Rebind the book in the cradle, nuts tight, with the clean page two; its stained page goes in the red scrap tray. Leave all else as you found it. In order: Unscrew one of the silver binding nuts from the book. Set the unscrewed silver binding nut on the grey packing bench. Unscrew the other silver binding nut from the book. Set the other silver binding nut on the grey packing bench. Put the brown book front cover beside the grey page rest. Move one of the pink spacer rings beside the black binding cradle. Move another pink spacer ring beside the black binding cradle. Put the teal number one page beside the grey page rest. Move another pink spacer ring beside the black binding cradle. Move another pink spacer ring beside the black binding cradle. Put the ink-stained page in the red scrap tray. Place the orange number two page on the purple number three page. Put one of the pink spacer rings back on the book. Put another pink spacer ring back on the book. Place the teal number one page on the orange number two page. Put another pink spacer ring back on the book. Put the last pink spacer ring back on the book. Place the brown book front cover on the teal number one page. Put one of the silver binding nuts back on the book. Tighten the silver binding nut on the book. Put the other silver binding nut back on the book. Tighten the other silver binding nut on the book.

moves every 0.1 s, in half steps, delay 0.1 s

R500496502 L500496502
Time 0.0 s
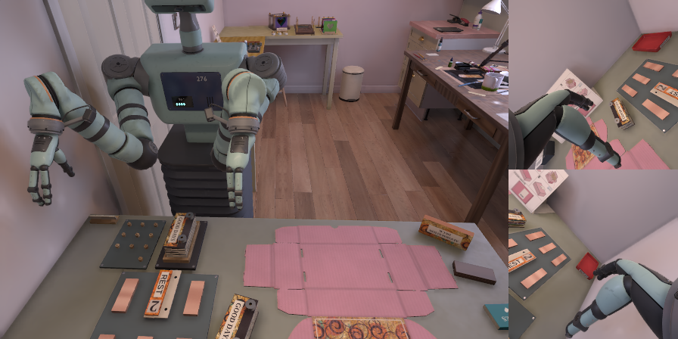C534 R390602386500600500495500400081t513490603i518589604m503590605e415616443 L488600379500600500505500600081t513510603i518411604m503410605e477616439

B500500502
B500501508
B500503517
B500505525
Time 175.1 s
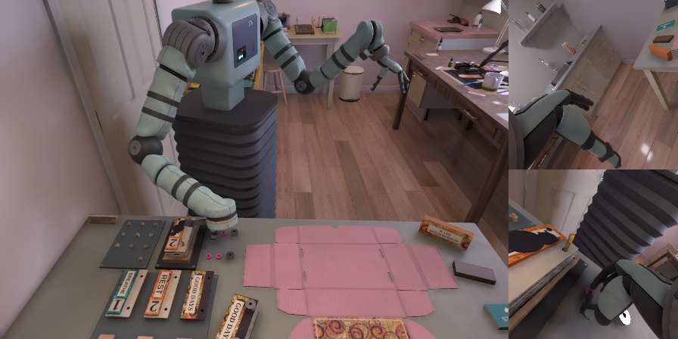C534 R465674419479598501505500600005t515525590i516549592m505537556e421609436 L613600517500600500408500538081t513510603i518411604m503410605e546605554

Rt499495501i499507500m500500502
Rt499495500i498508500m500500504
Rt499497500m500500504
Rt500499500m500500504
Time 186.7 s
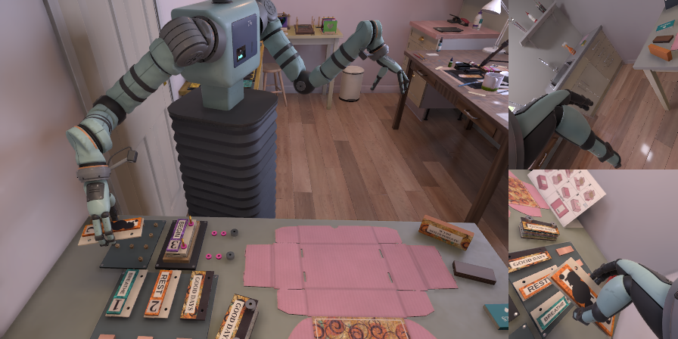C534 R415621370501600501500501400054t513507604i520573606m505573605e391592459 L613600517500600500408500538081t513510603i518411604m503410605e546605554

R447448421498602504500e532496395
R447448423500598504500
R445446423500596502500
R445446423498592504500
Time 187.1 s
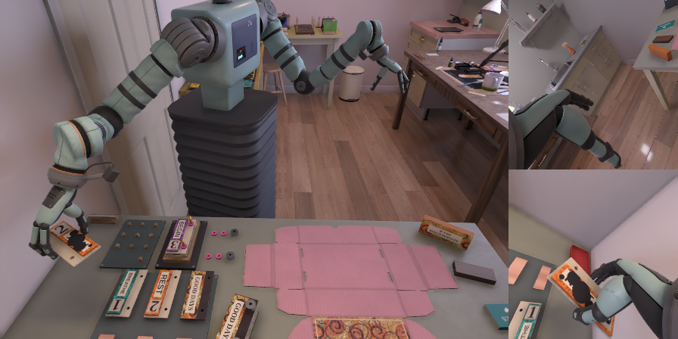C534 R403611352502600501431502427054t513507604i520573606m505573605e400590434 L613600517500600500408500539081t513510603i518411604m503410605e546605554

R447448423500584504500
R449450427500574502500
R453452433500564502500
R463462451500546504500
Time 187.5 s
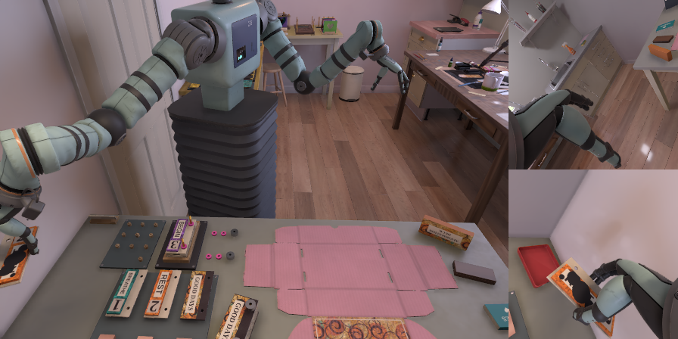C534 R391601335502600501402502479054t513507604i520573606m505573605e414574410 L613600517500600500408500539081t513510603i518411604m503410605e546605554

R475472472498528504500
R486482488
R494490500498504502500
hold
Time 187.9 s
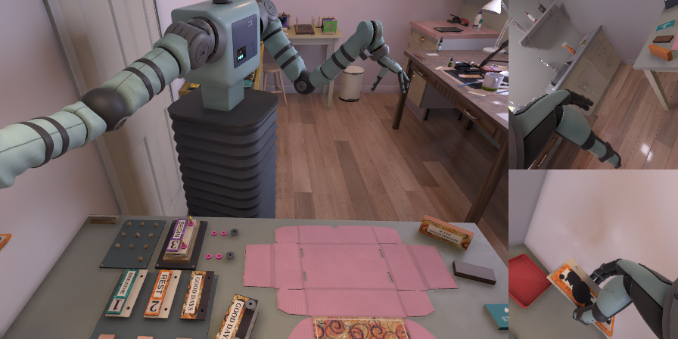C534 R386596329501600500400501497054t513507604i520573606m505573605e419564404 L613600517500600500408500539081t513510603i518411604m503410605e546605555

hold
hold
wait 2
R498496506
hold
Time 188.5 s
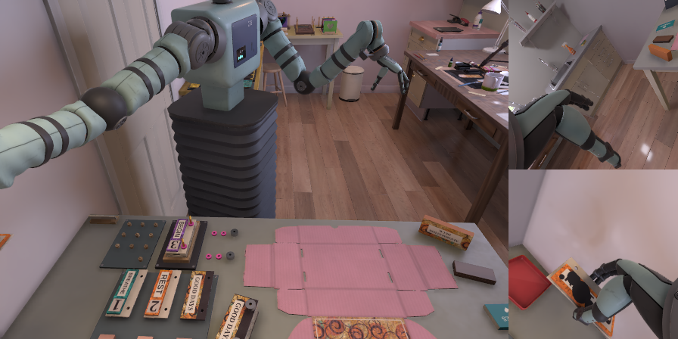C534 R386596329500600500400500498054t513507604i520573606m505573605e419564404 L613600517500600500408500539081t513510603i518411604m503410605e546605555

hold
hold
B499496500
B497486500
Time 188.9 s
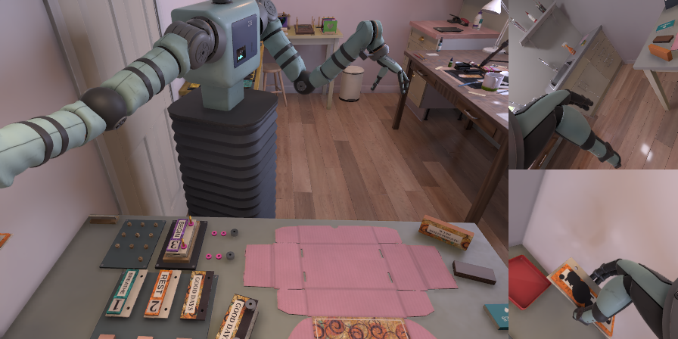C534 R386596329500600500400500498054t513507604i520573606m505573605e418564404 L613600517500600500408500538081t513510603i518411604m503410605e545605554

B493472500
B490460500
B488452500
B488449500
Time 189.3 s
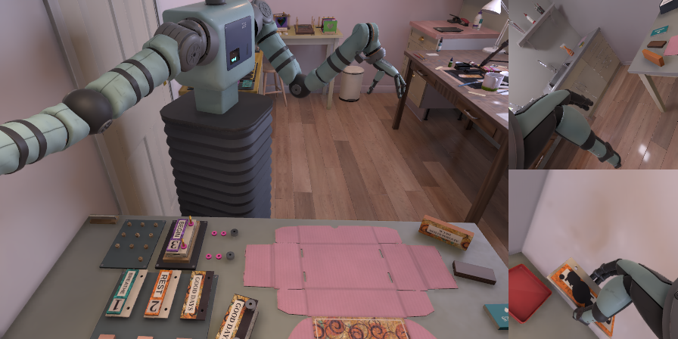C534 R376596317500600500400500498054t513507604i520573606m505573605e409564390 L603600504500600499408500539081t513510603i518411604m503410605e535605540

B489451500
B490459500
B493471500
B497486500
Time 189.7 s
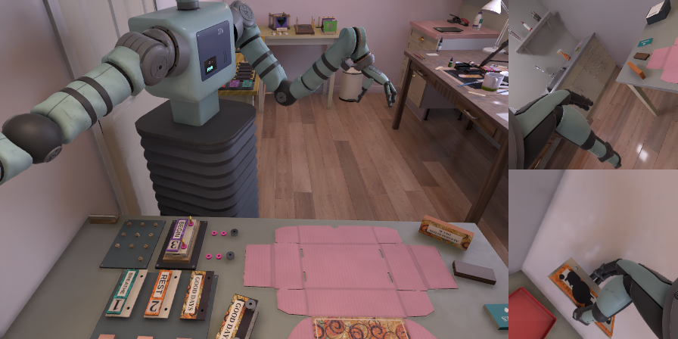C534 R364598299501600500400501498053t513507604i520573606m505572605e397565376 L591599487501600500408500539081t513510603i518411604m503410605e525606526

hold
hold
hold
hold
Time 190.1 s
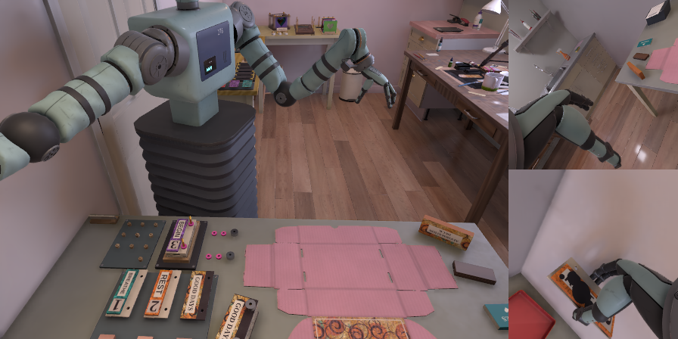C534 R365595301500600499400500498054t513506604i520573606m505572605e397565375 L592601489500600499408500538081t513510603i518411604m503410605e524606526

hold
hold
hold
hold
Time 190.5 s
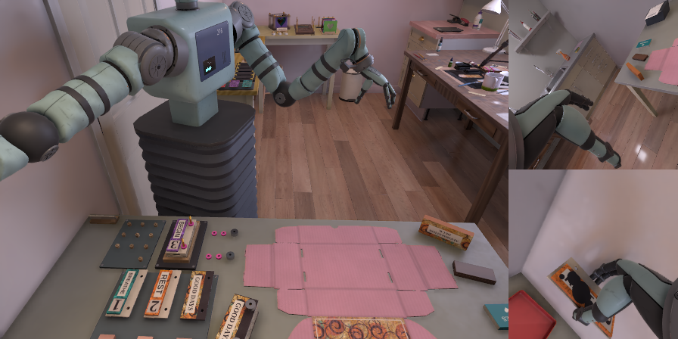C534 R364597299500600500400500498054t513506604i520573606m505572605e397564375 L591600487500600500408500539081t513510603i518411604m503410605e524605525

hold
hold
R500502504 L498502502
R498512502e508516496 L498510498e510512516
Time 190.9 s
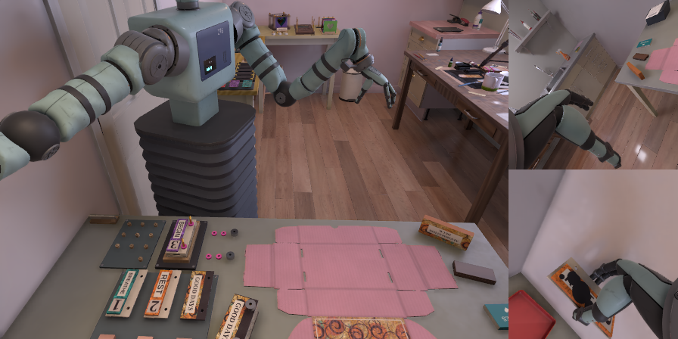C534 R365596300500600500400500498054t513506604i520573606m505572605e397565375 L592601488500600500408500538081t513510603i518411604m503410605e524606525

R498522502e514532494 L498520500e519524528
R500530502e514544494 L500534504e520536526
R502536504e512548496 L502542504e518542524
R502544504e514552496 L500550504e515544528
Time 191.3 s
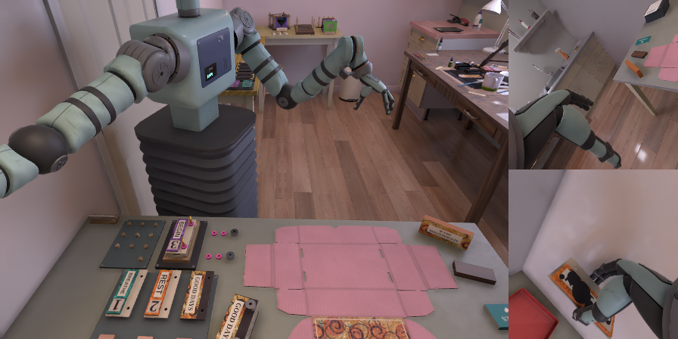C534 R365604300500600500400500498054t513506604i520573606m505572605e400574374 L592608488500600500408500538081t513510603i518411604m503410605e528613532

R500542504e512548496 L500546502e516542524
R498538504e510544496 L500538502e514540514
R498536504500500502500e510544496 L498536502e514540510
R500536504e510544496 L498538502500500502500e514540512
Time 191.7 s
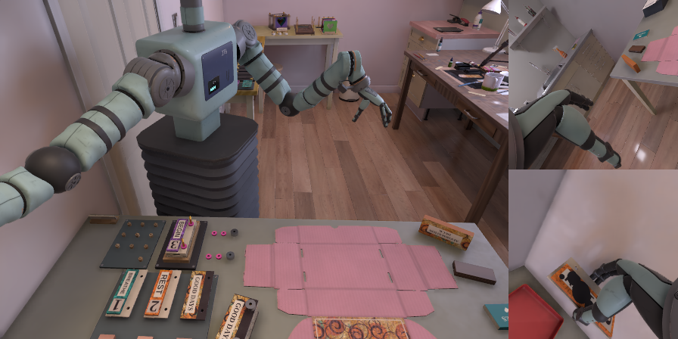C534 R365614300500600500400500498054t513506604i520573606m505572605e402585374 L592619488500600500408500539081t513510603i518411604m503410605e531622537

R500534504e510542496 L500536504e514538510
R500530504e510538496 L500532504e514538508
R500534504e510540496 L500536504e512540510
R498534504e510540496 L498536502e510542504
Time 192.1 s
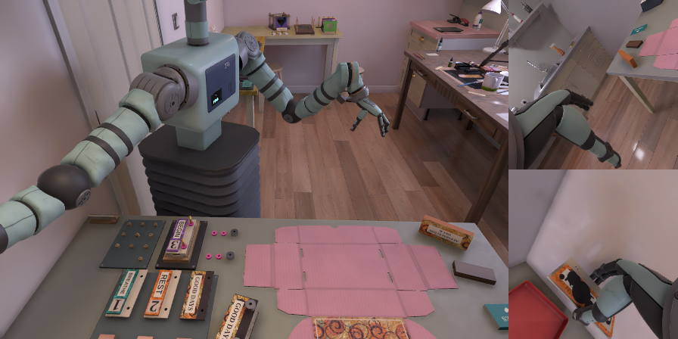C534 R365623300499600500400499498054t513506604i520573606m505572605e404594373 L592628488499600500408499538081t513510603i518411604m503410605e534631539

R500536502e510540494 L498536502e506544498
R500534502e510540494 L500534502e506546494
R498538504e510542496 L500538502e506548494
R498538504e512544494 L498538502e504550492
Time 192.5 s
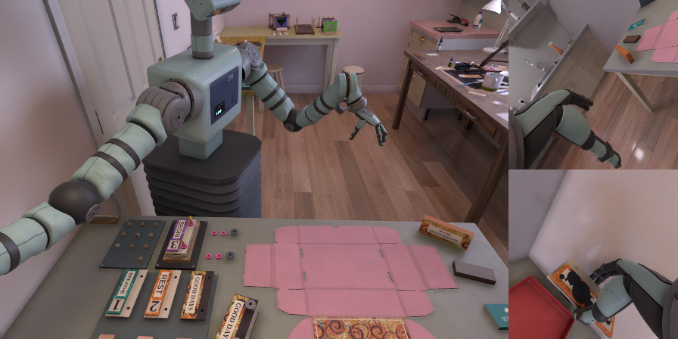C534 R365631300499600500400499498054t513506604i520573606m505572605e406604372 L592636488499600500408499539081t513510603i518411604m503410605e535641539

R500536504e514544494 L498538504e504550492
R500536504e512542494 L500536504e508546496
R498536504e512540494 L500534502e514542504
R498532504e514538494 L498532502e518540508
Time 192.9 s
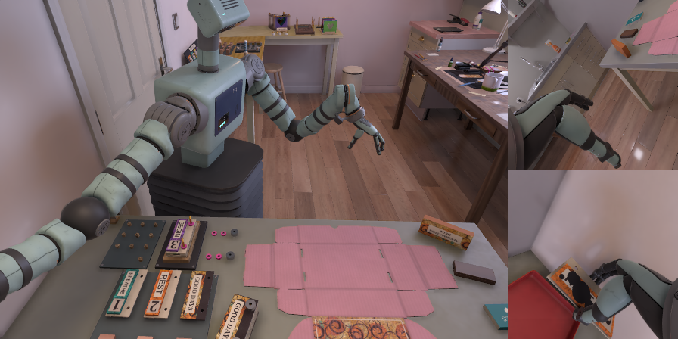C534 R365640300500600500400500498054t513506604i520573606m505572605e409614371 L592645488499600500408499538081t513510603i518411604m503410605e537651538

R500530504e514538492 L498528502e516542502
R500524502e516536490 L498522502e514544488
R498514502e516526490 L498512504500500498500e510534484
R498504504e512512492
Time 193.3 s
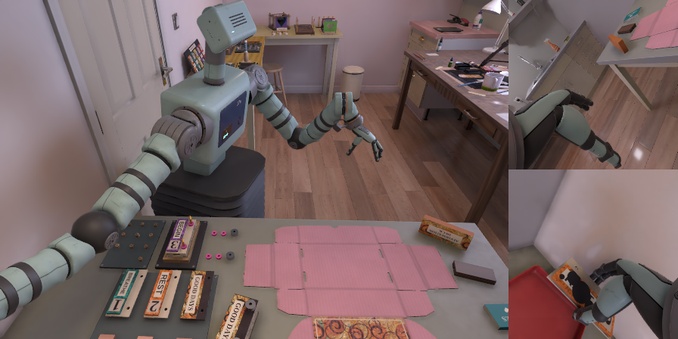C534 R365646300500600500400500498054t513506604i520573606m505572605e412622369 L592650488500600500408500538081t513510603i518411604m503410605e540660537

R498498504500500498500 L498496502
hold
hold
hold
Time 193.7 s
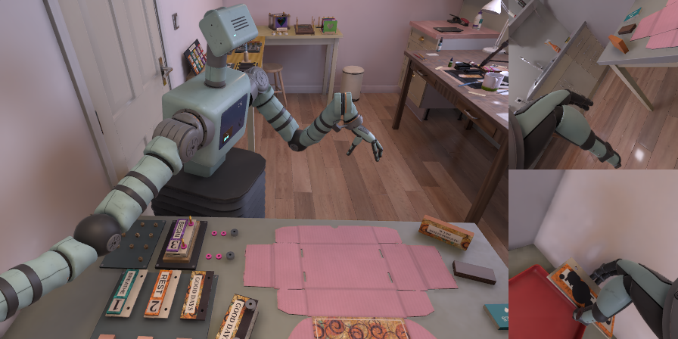C534 R364646300501600500400501498054t513506604i520573606m505572605e413621369 L591650488500600500408500538081t513510603i518411604m503410605e540660537

R514504496
R528512491
R544526485500498502500
R552542481
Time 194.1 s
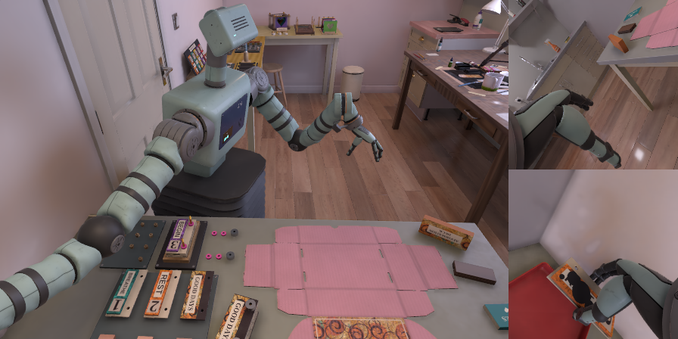C534 R370650298500600500400500497054t513507604i520573606m505572605e416623368 L592650488500600500408500538081t513510603i518411604m503410605e540660537

R538564487
R516580496
R502574502
R498552502
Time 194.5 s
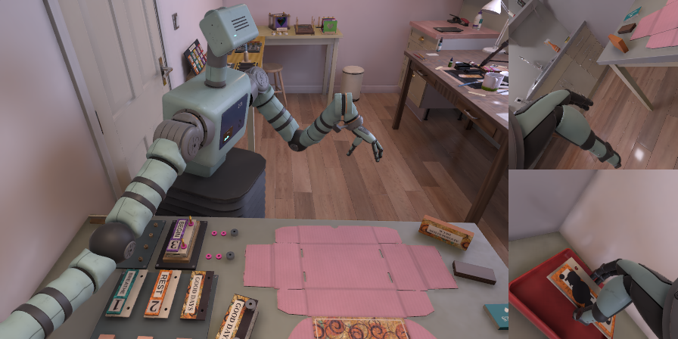C534 R375665295499600500400499497054t513507604i520573606m505572605e419628369 L592650488500600500408500539081t513510603i518411604m503410605e540660537

R498530504
R500512504t499503500m500499500
Rt500501500
Rt500499500i500501500m500501500
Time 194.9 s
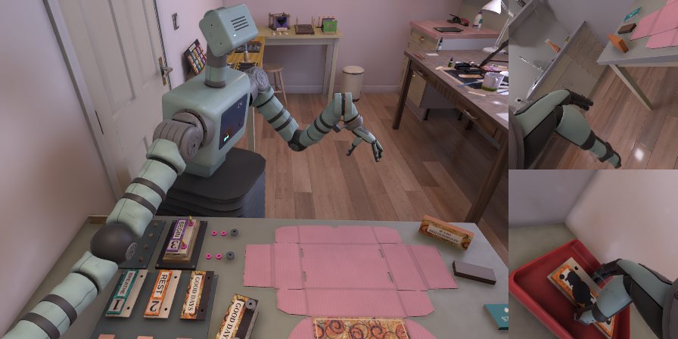C534 R375670296499600500400500497054t513506604i520573606m505573605e419629369 L592650488500600500408500538081t513510603i518411604m503410605e540660537

R498496502t500498500i500502500m500501500
Rt500498500i500503500m500502500
Rt500497500i500503500m500503500
Rt500496500m500504500
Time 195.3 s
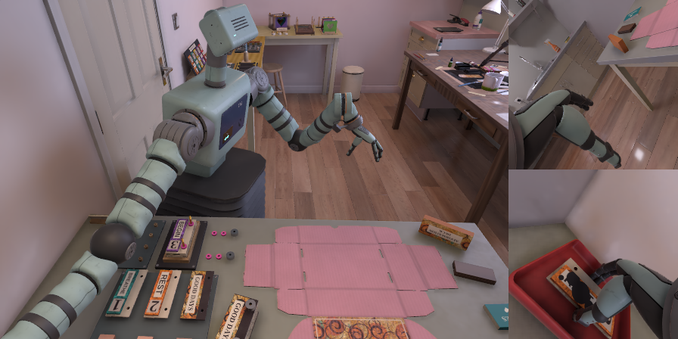C534 R375670295500600500400500497058t513504604i520576606m505575605e419628369 L592650488500600500408500538081t513510603i518411604m503410605e540660537

Rm500503500
Rt500498500
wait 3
R500494504i500501500 L498494502
R500486504e500486500 L498484502e494490494
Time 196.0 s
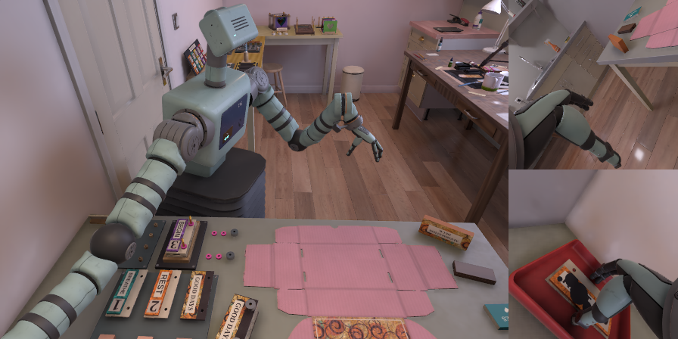C534 R375670295500600500400500497063t513501604i520577606m505577605e419629369 L592650488500600500408500538081t513510603i518411604m503410605e540660536

R500476502e500470498 L498472504e490476494
R498464504e500458498 L496462504e488462498
R498456504500500498500e500454500 L496454504498500500500e486454496
R498448504e500450500 L498446504e488450490
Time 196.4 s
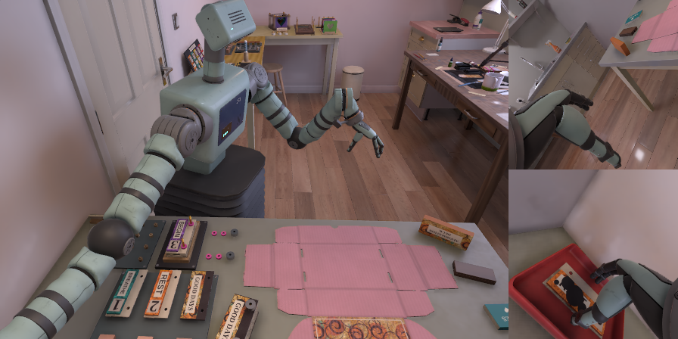C534 R375664295500600500400500497064t513501604i520577606m505577605e419621369 L591643488500600500408500539081t513510603i518411604m503410605e537653535

R500448504e500452500 L500448502e490450488
R502454504e498454500 L500454500e490452494
R500456504e498454500 L500458502e490454500
R500456504e498454500 L498458504500500498500e490454502
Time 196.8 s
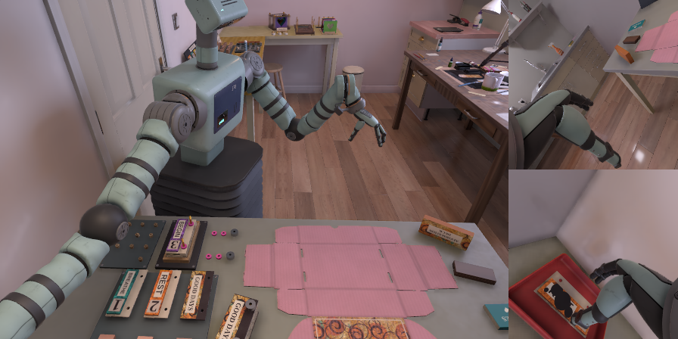C534 R375654295500600500400500497064t513501604i520577606m505577605e418611369 L591633488500600499408501539081t513510603i518411604m503410605e535642533

R500458504e498454500 L498460504e490456502
R500458504e498454500 L498460502e492456500
R500458502e498454500 L500462502e492456500
R500462502e498454500 L500464502e492458500
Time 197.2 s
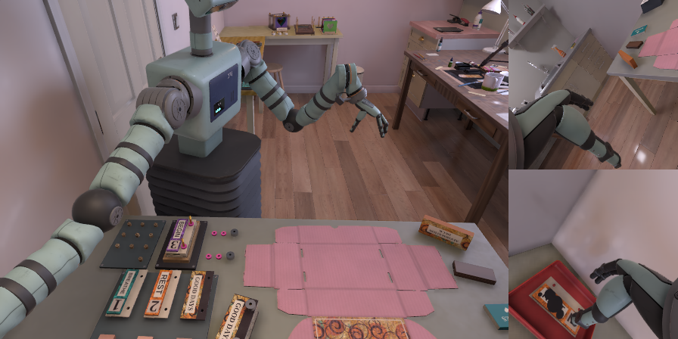C534 R375645295500600500400500497064t513501604i520577606m505577605e418601369 L591624488501600499408501539081t513510603i518411604m503410605e533632533

R500462504e498456500 L500464502e492458498
R498458504e498456500 L500460504e492456496
R498456504e498456500 L498458504500500500500e492456496
R500460504e498456500 L498462502e492458498
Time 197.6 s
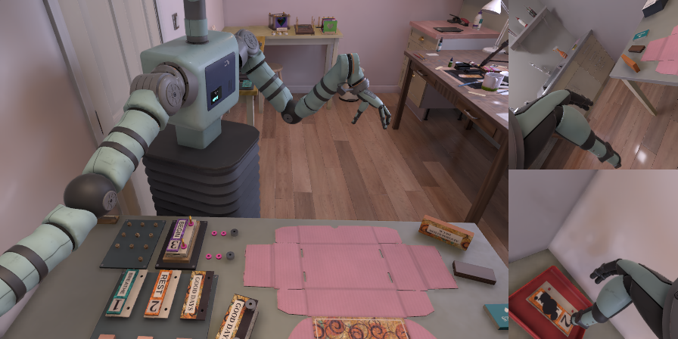C534 R375637295500600500400500497064t513501604i520577606m505577605e417591369 L591616488501600499408501539081t513510603i518411604m503410605e532623532

R500462504e498456500 L498464502e492458498
R500458504e498454500 L500462502e490458494
R500456504e498454500 L500460502e490456492
R500456504e498452500 L498460504e490456492
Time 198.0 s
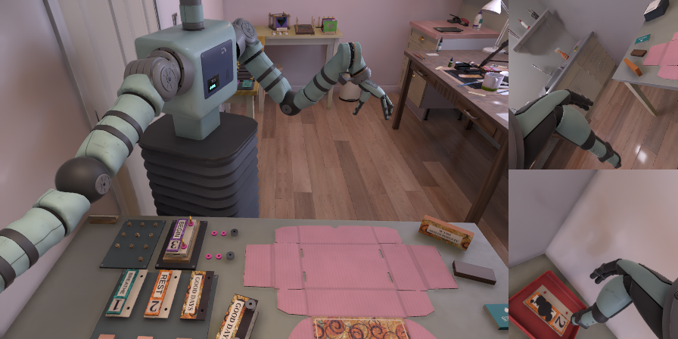C534 R375629295500600500400500497064t513501604i520577606m505577605e417582370 L591608488501600500408501539081t513510603i518411604m503410605e530614531

R500458504500500502500e498452500 L498462504500500502500e488458490
R498464504e498450500 L500468504e486460492
R498476504e498458498 L500478502e486470492
R500486504e500476498 Le488486488
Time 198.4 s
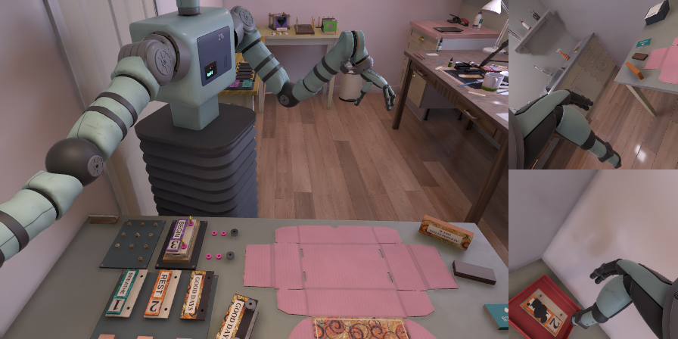C534 R375621295499600500400499497064t513501604i520577606m505577605e416572369 L591600488500600500408500539081t513510603i518411604m503410605e527605530

hold
hold
hold
hold
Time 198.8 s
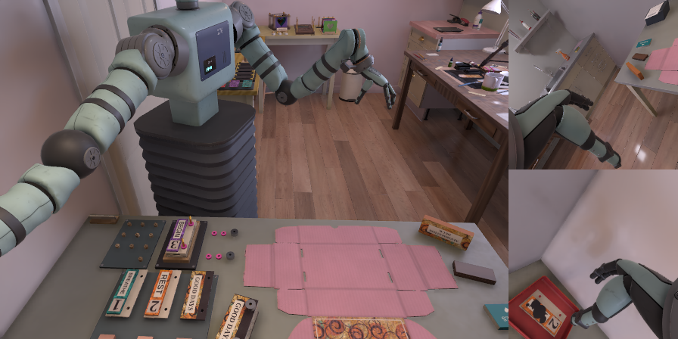C534 R375621295499600500400499497064t513501604i520577606m505577605e416571369 L592601488500600500408500539081t513510603i518411604m503410605e526605529

L498494504
B501505500
B505518500
B509533500
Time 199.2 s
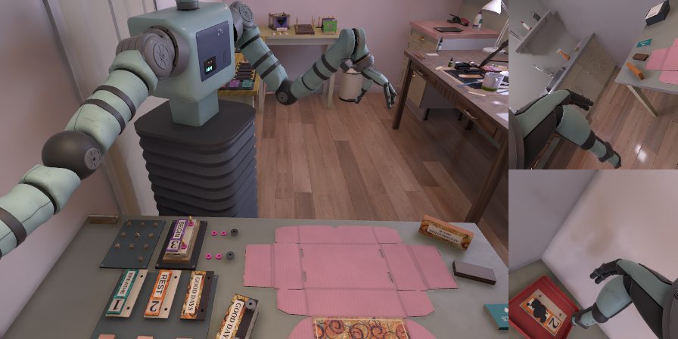C534 R376622296500600501400500497064t513501604i520577606m505577605e419571372 L592600489500600500408500539081t513510603i518411604m503410605e528605532

B511544500
B513551500
B513552500
B512546500
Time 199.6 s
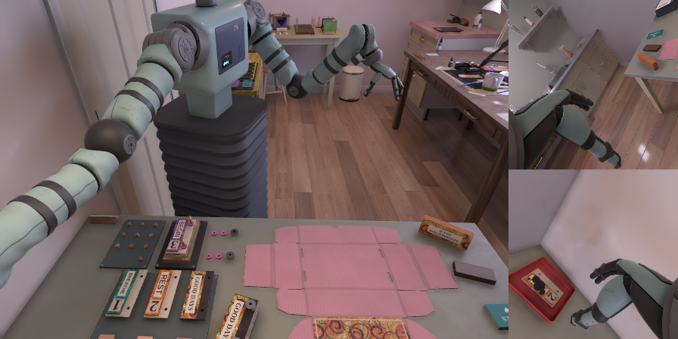C534 R391619316499600500400499497064t513501604i520577606m505577605e432572390 L608601509500600499408500539081t513510603i518411604m503410605e541606549

B509534500
B505520500
hold
hold
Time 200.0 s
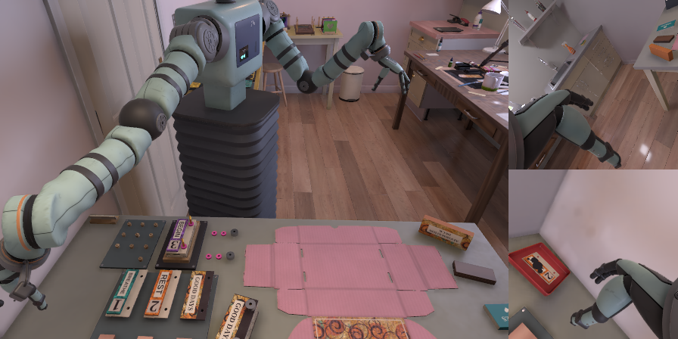C534 R398619325499600500400499497064t513501604i520577606m505577605e437570398 L614601517500600499408500539081t513510603i518411604m503410605e547605556

hold
hold
hold
hold
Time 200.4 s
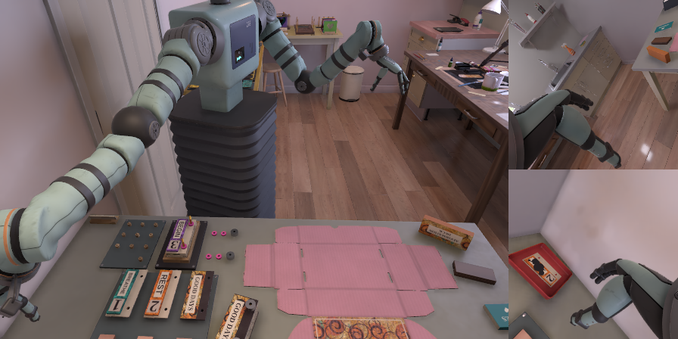C534 R396621323500600501400500497064t513501604i520577606m505577605e438571397 L612600515500600500408500539081t513510603i518411604m503410605e547605557

hold
hold
hold
hold
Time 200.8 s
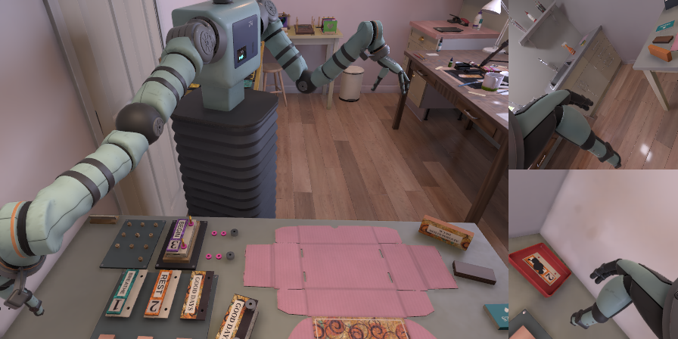C534 R397620323500600500400500497064t513501604i520577606m505577605e438571397 L613600516500600500408500539081t513510603i518411604m503410605e547605557

R510504512500486500500t500499500i500501500m500502500
R524510526500470500500
R535518543498446500500
R545528553500424500500
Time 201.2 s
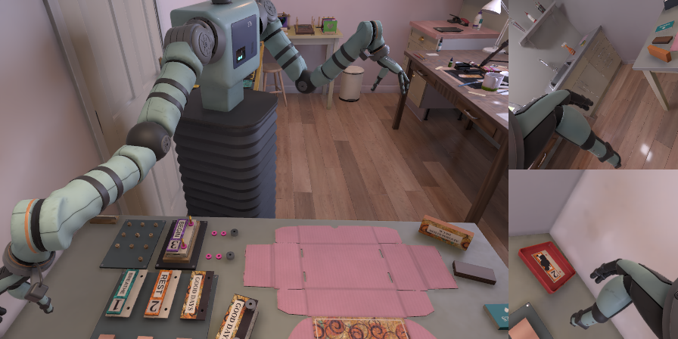C534 R401623327500600500403500474066t513500604i520578606m505579605e440591407 L613600516500600500408500539081t513510603i518411604m503410605e547605557

R547532557500410500500e474606602
R545532555500404498500e452578601
R543530551500402498500
R541528547500400500500
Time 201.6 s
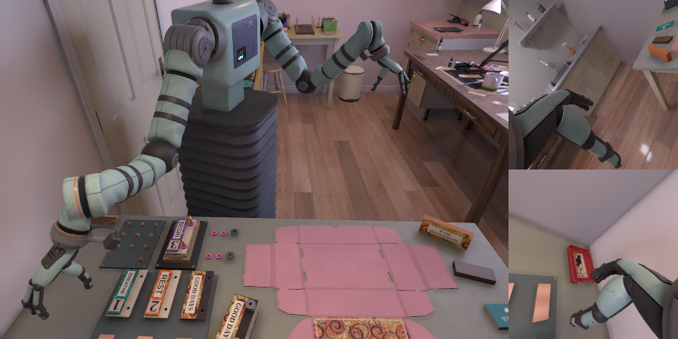C534 R412631338499600499443499418066t513500604i520578606m505579605e432609428 L613600516500600500408500539081t513510603i518411604m503410605e547605557

R541526545502400498500 L500498502
R541526545502400498500
R541526545500400498500
R541526545500402496500
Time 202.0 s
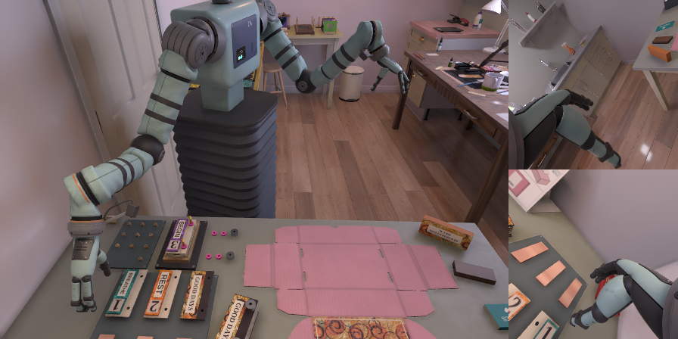C534 R421637348499600500514500401066t513500604i520578606m505579605e418610441 L613600516500600500408500539081t513510603i518411604m503410605e547605557

R541526547500402496500e464484511
R541526547500400498500e478486498
R545528549502400498500e486486486
R547532551502402498500e494486478
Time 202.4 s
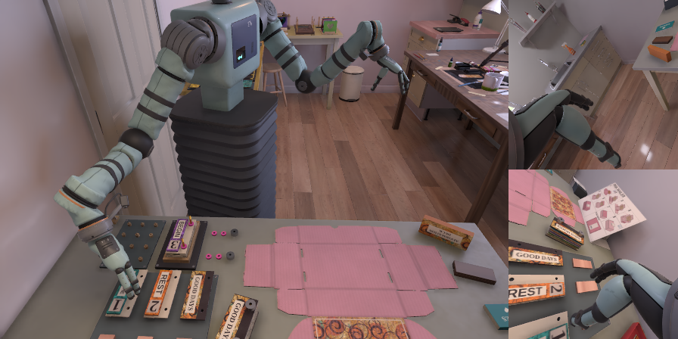C534 R430644357499600500577500437066t513500604i520578606m505579605e413607442 L613600516500600500408500539081t513510603i518411604m503410605e547605557

R547538549500408498500e506492476
R543546545500418498500e516496474
R529544531500442498500
R514534516502468500500
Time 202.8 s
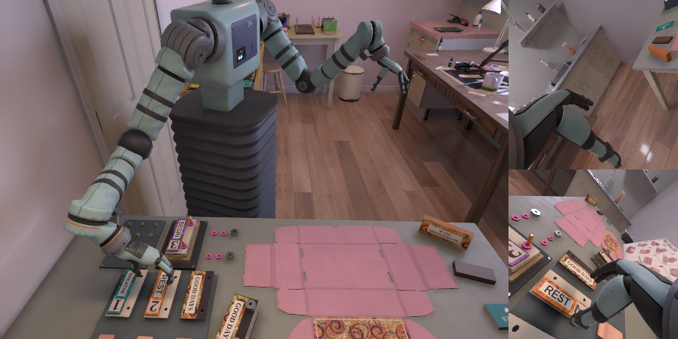C534 R439654366500600499600500490066t513500604i520578606m505579605e415606438 L613600516500600500408500539081t513510603i518411604m503410605e547605557

R504516506
R500502502500496500500
hold
hold
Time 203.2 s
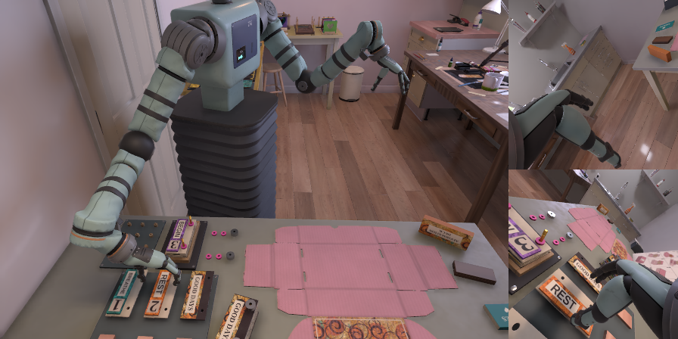C534 R440656366500600500600500496066t513500604i520578606m505579605e416606436 L613600516500600500408500539081t513510603i518411604m503410605e547605557

R498508504500502500500
R500520504
R500522502
R500520502
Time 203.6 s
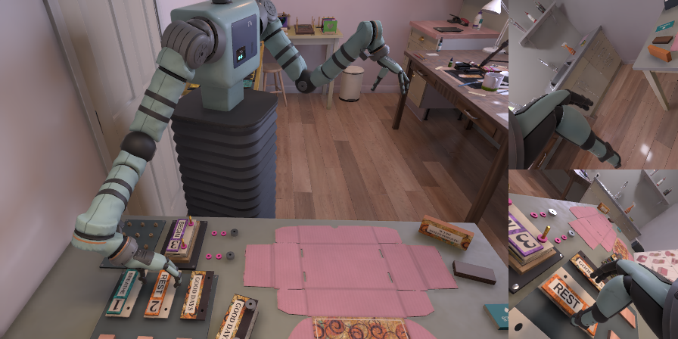C534 R440660366500600500600500496066t513500604i520578606m505579605e418607436 L613600516500600500408500539081t513510603i518411604m503410605e547605557

R500512504
R500502504
hold
hold
hold
